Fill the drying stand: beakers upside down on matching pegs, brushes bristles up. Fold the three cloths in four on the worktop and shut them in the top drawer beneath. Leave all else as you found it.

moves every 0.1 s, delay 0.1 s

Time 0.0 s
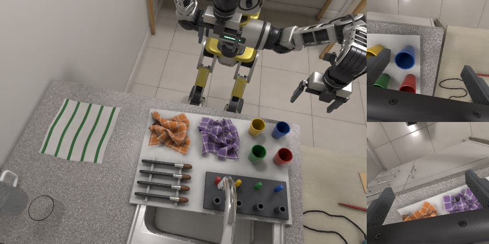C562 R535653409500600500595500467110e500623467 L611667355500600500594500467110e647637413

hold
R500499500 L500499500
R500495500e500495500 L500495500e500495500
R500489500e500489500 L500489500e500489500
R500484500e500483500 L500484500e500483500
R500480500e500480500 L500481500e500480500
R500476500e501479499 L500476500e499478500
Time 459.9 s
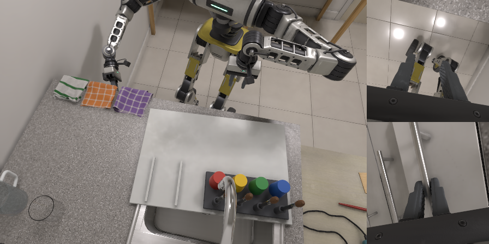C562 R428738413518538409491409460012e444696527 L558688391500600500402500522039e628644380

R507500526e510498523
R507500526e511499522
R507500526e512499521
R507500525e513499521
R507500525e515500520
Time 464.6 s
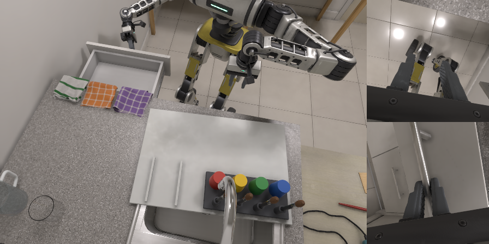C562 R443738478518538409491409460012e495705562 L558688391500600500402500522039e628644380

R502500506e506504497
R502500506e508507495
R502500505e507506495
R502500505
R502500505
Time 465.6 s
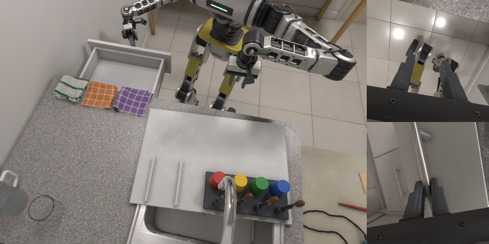C562 R443738482518538409491409460012e499706561 L558688391500600500402500522039e628644380

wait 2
R501500500499500500510
hold
R500500500500500500505
hold
R499499500500500500508
R499499501
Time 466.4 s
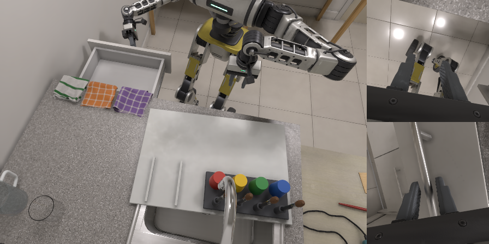C562 R444738482518538409491409460033e499706561 L558687391500600500402500522039e628644380

R499498504500500500503
R499497508
R499495511e504502498
R498494513e505505496
R498493514e503502499
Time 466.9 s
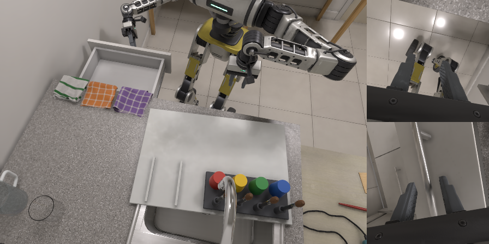C562 R443736486518538409491409460036e500707561 L558687391500600500402500522039e628644380

R498489513501500499500e501496503
R498484510503501499503e501496503
R497478505505501500500e500494505
R498474501506502500500e498495505
R498471499507502499500e496492507
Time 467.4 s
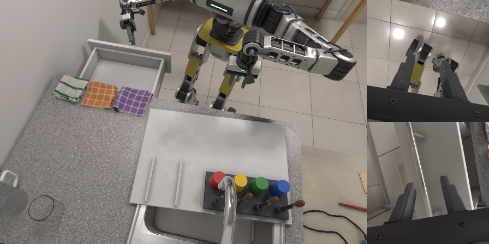C562 R441728491517543411490411455039e500704563 L558687391500600500402500522039e628644380

R498469498507502499505e493494505
R497470495507502499500e489493505
R496473491507503500500e487492505
R495477483505504501500e484493504
R493482474503504502503
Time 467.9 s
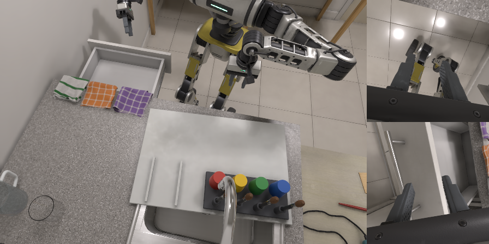C562 R440712488513555417488418444044e494700566 L558687391500600500402500522039e628644380

R491487465501505503500
R489491459500505504500
R488492456499505504500
R488493456499506504500
R489493457500506504500
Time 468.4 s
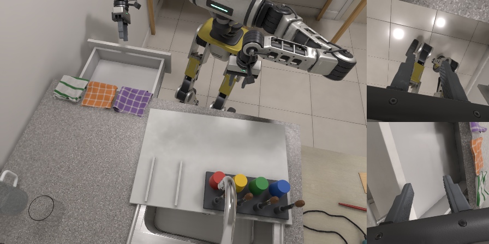C562 R436706467502556417488418444047e479700562 L558687391500600500402500522039e628644380

R489494458499505504503
R489496460498505504500
R489499462498504504500
R490501464498503503500
R491503466497503503500
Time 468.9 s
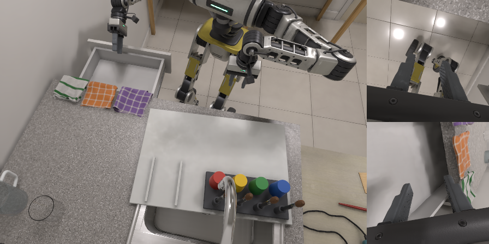C562 R431704444491554416489416447050e461697553 L558687391500600500402500522039e628644380

R491504468496503503500
R491504468496503502500
R490505467497503502500
R490505467497503503500
R491504471497502503500
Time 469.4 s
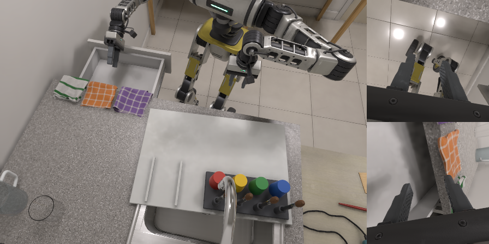C562 R427706426484548414489412453050e453699540 L558687391500600500402500522039e628644380

R493504475497502502500
R495503481
R497502488499501501500
R499501495
R500501498
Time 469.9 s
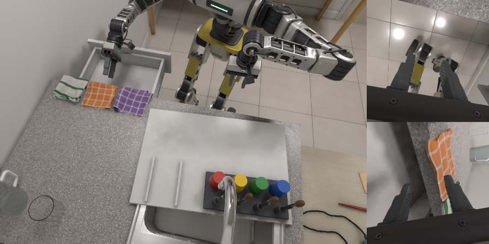C562 R425707416480544412491410457050e452704531 L558687391500600500402500522039e628644380

hold
hold
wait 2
R499500497
R498500494
R497501488
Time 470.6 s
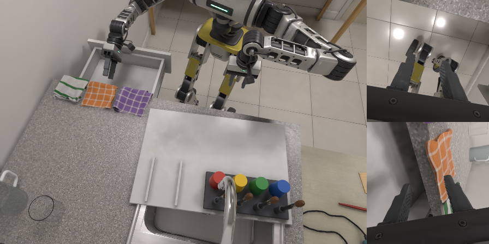C562 R425707415480544412491410457050e451704529 L558687391500600500402500522039e628644380

R496501484
R495501481
R495501481500500500497
R495501482
R496501483500500500493
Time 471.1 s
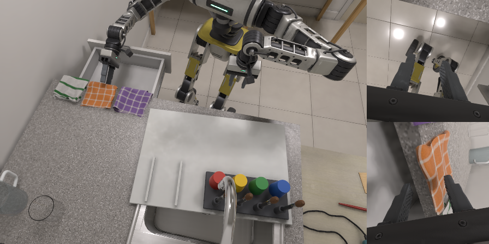C562 R423708405480544412491410457047e450706519 L558687391500600500402500522039e628644380

R497500488
R498499494500500500491
R499499499
R501499501500500500490
R501499503
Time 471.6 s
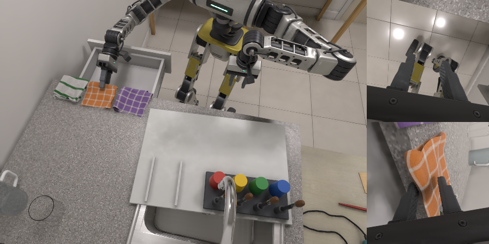C562 R422708401481544413491410457021e449707516 L558687391500600500402500522039e628644380

R500499503500500500491
R500500502
R501501502500500500494
R501501502
R500501502
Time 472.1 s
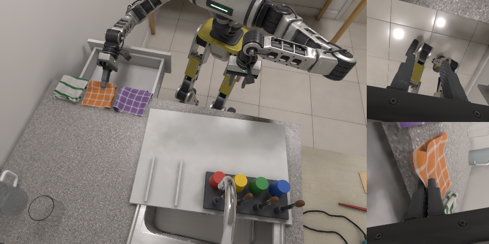C562 R422708402481544412491410457004e449706517 L558687391500600500402500522039e628644380

R500501502
hold
hold
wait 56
R500498501501500499500
R500495501503500499500
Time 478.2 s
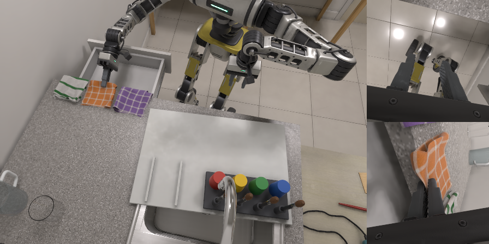C562 R422708403481544412490410457004e449706517 L558687391500600500402500522039e628644380

R500490501507500498500
R501486502510500497500
R501482503513500497500
R500480504514500496500
R500479505515500496500
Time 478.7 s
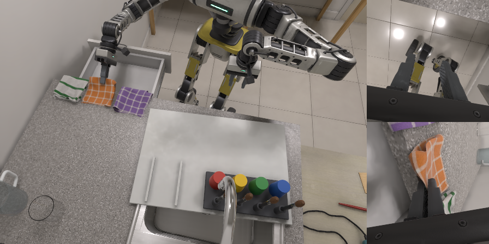C562 R422700404482559421487419442003e442698510 L558687391500600500402500522039e628644380

R500479506515500496500
R501478507514500496500
R502478508514500496500
R502477510514500496500
R503478512513500496500
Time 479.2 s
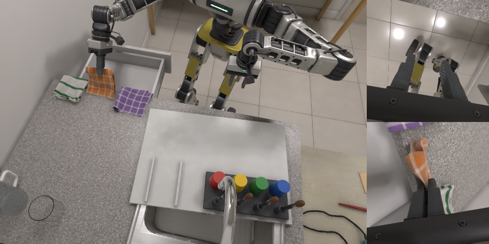C562 R423689408487579441483439423003e436686498 L558687391500600500402500522039e628644380

R505483515512500497500
R506489520512500497500e493479498
R507497526512500497500e492478512
R508504530512500497500e493480521
R509509533511500496500e494480526
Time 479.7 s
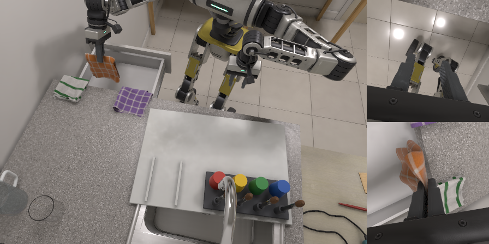C562 R425683419491591461480460411003e432675500 L558687391500600500402500522039e628644380

R509510534511500496500e496482529
R509511534511500497500e498483528
R510512533510500497500e500483527
R509514531509500497500e502488527
R508516529508500497500e503493523
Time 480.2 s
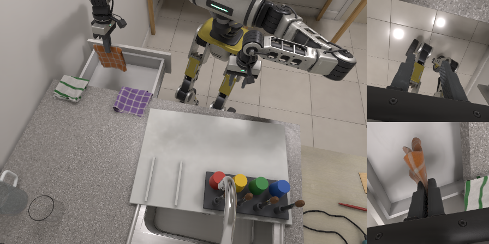C562 R429689437495598480479479405003e430666515 L558687391500600500402500522039e628644380

R508519526507500498500
R507520523506500498500
R507520522505500498500
R507520522505500499500
R506521523505500499500
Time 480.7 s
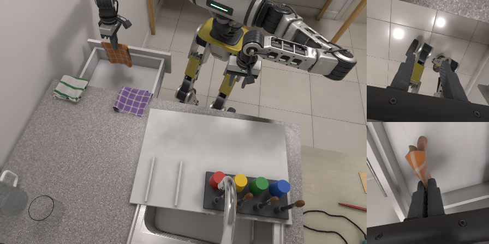C562 R433699451498600491478491403003e432664526 L558687391500600500402500522039e628644380

R506520522504500498500
R506518520504499498500
R505515517504500499500
R504511512503500500500
R502507507502500500500
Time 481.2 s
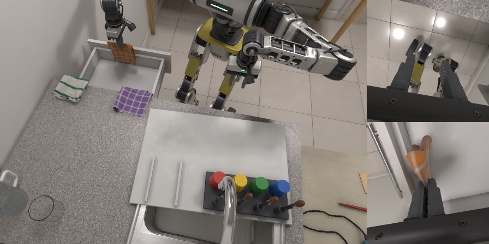C562 R435709462500600499478499402003e435661534 L558687391500600500402500522039e628644380

R501503504
hold
R500500500
hold
hold
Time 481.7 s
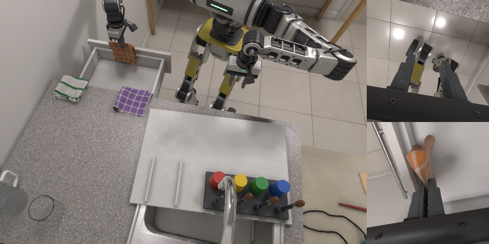C562 R436710463500600500478500402003e435661535 L558687391500600500402500522039e628644380

hold
hold
hold
hold
hold
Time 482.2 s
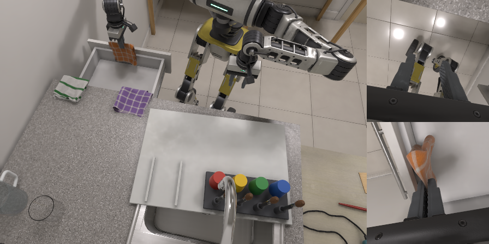C562 R436710463500600500478500402003e435661535 L558687391500600500402500522039e628644380

hold
hold
R500504500501500499500
R500508500503500499500
R501514500507500498500
R501518500509500498500
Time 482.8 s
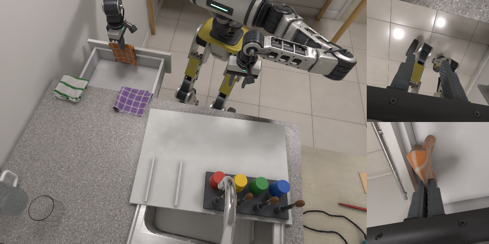C562 R436712463501600503478504402003e434664532 L558687391500600500402500522039e628644380

R500520499510500497500
R499519498509500497500
R500517497508500498500
R499514495508500499500
R499513493507500499500
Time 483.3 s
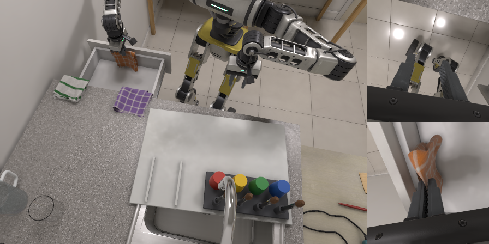C562 R436722462505598521479521405003e432672522 L558687391500600500402500522039e628644380

R498512491505500499500
R498511490504500499500
R497511488502500499500
R497511487502500499500
R497511488e498502484
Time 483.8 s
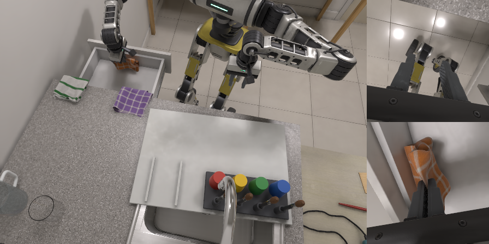C562 R435729457507596529479529407003e432678512 L558687391500600500402500522039e628644380

R497512488501500500500e498499486
R497512488e499501487
R497513489
R497513490
R498514489
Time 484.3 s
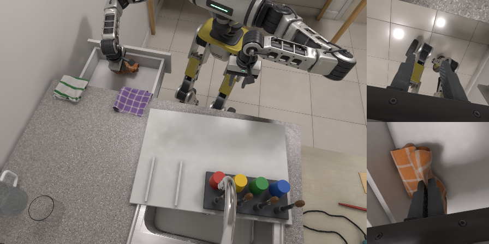C562 R433735450507595530479531407003e433679505 L558687391500600500402500522039e628644380

R497514489
R497514489
R498513490
R498509493
R499506496
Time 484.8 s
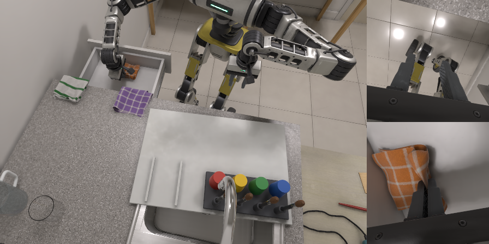C562 R432743444507595530479531407003e434682499 L558687391500600500402500522039e628644380

R499503498
R500501499
hold
hold
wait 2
R500500499500500500509
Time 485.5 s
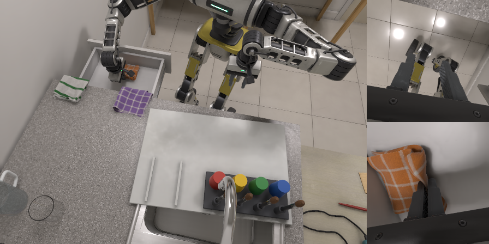C562 R432744444507595530479531407003e434682498 L558687391500600500402500522039e628644380

hold
R499500498500500500509
R499500498
R499500498500500500507
R499499497
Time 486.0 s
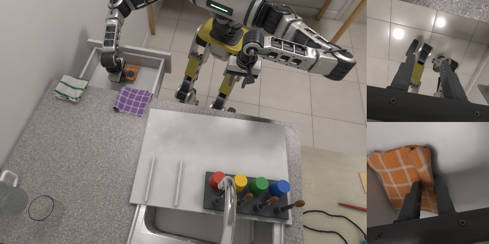C562 R432744443507595530479531407029e434683498 L558687391500600500402500522039e628644380

R499498496500500500503
R499496495499500500500
R499494494498500501503
R499492493497500501500
R499489492497500501504
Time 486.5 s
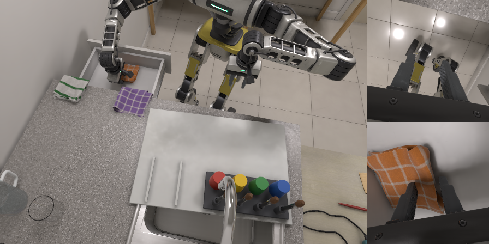C562 R432741440506596527479528406035e434682496 L558687391500600500402500522039e628644380

R501484491495500502500
R505479490492500502504
R507475490490500502500
R508474489489500503500
R510476489488500503500
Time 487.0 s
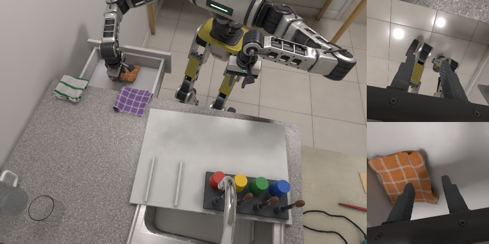C562 R434730434503599512478513403043e433678500 L558687391500600500402500522039e628644380

R512478489487500503504
R514480489487500504500
R515482489487500504500
R515483488486500503500
R515483489486500503503
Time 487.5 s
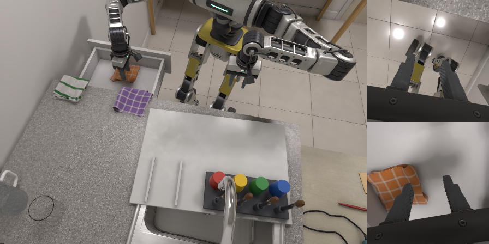C562 R442719429497599487478487403047e432676506 L558687391500600500402500522039e628644380

R514484490486500504500
R513485491488500503500
R510488492491500502500
R506492495494500502500
R503497498
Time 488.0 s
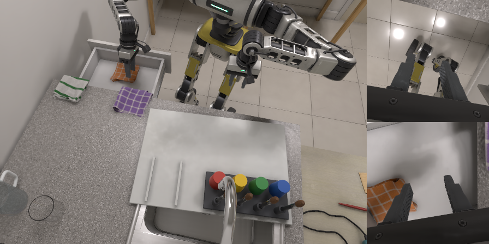C562 R449712425493594468479467408050e431675510 L558687391500600500402500522039e628644380

R501499499499500500500
hold
hold
R501500499498500501500
R502499496495500501500
R503497493491500502500
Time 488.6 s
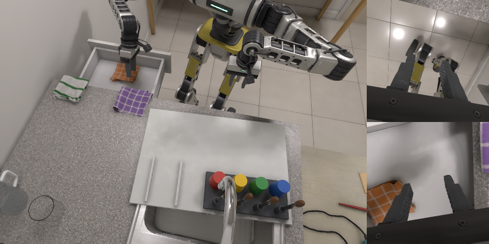C562 R449711424492593465480464409050e431675511 L558687391500600500402500522039e628644380

R504495491488500504500
R506494489486500504500
R506494489485500504500
R506494489485500504500
R506494489485500504500
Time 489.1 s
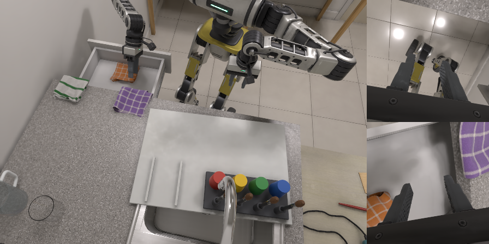C562 R452708419487581443482442421050e432676516 L558687391500600500402500522039e628644380

R506495489485499504500
R505496488485499504500
R504498488485500504500
R504500487485500504500
R504501487486500504500
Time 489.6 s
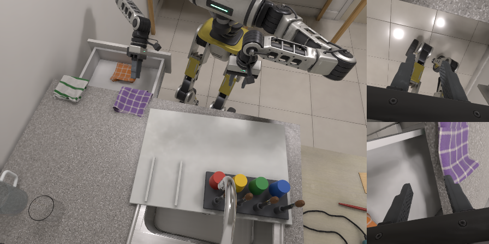C562 R455706412483561423487421441050e434680520 L558687391500600500402500522039e628644380

R504501487487500504500
R507500488489498503500e517535501
R502500494493499502500e529551505
R496502500497502501500e524538506
R496502502e511515503
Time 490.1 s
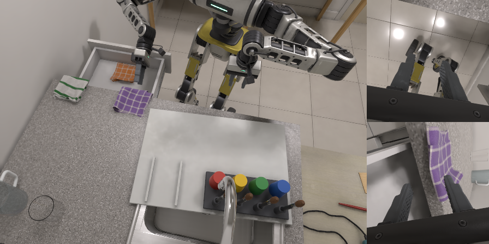C562 R457707407482544412491410457050e443697522 L558687391500600500402500522039e628644380

hold
hold
R500501497
R499501493
R497501488
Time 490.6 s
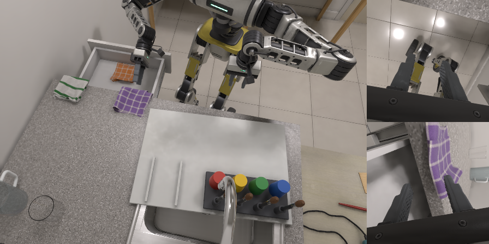C562 R456707407480544412491410457050e444699521 L558687391500600500402500522039e628644380

R495501484
R495501482
R495501482500500500497
R495501483
R496500485500500500492
